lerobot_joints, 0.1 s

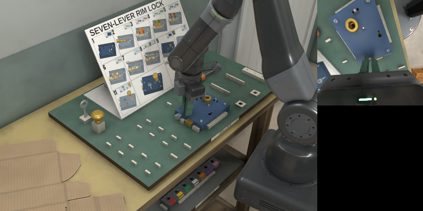R joints -1 36 113 1 31 124, 413 -56 880, 0 0 -100, -84 54 0, 8. Torso joints 480. Base. Camera -36 885 1694, 40 -68 -61, -85 -52 2
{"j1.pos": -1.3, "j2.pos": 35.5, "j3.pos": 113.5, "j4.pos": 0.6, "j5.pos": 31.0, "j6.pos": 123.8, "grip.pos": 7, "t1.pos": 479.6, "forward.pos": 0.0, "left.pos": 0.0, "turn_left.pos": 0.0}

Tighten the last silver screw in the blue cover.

{"j1.pos": -1.3, "j2.pos": 35.4, "j3.pos": 113.5, "j4.pos": 0.5, "j5.pos": 30.9, "j6.pos": 153.7, "grip.pos": 0, "t1.pos": 479.7, "forward.pos": 0.0, "left.pos": -0.1, "turn_left.pos": 0.0}
